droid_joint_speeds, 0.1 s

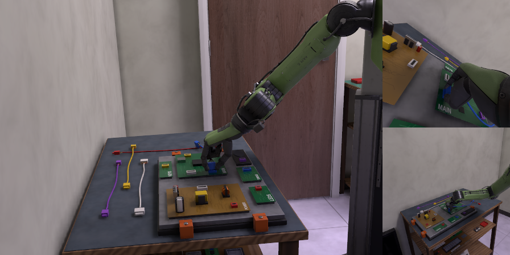R joints -5 44 110 -97 78, 402 -475 830, -1 -15 -99, 32 -94 14, 1, tips 9 42 120, 15 70 126, 7 45 62, -10 43 55. Torso joints 681. Base. Camera 1452 -55 1271, -87 -41 -27, -41 91 -5

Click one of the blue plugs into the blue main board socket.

[0.16, -0.06, -0.13, -0.22, 0.24, 1.00, 0.000, 0.000, 0.000, 0.000, 0.000, 0.000, 0.000, 0.000, 0.000, 0.000, 0.000, 0.000, 0.000, 0.000, 0.000, 0.00]
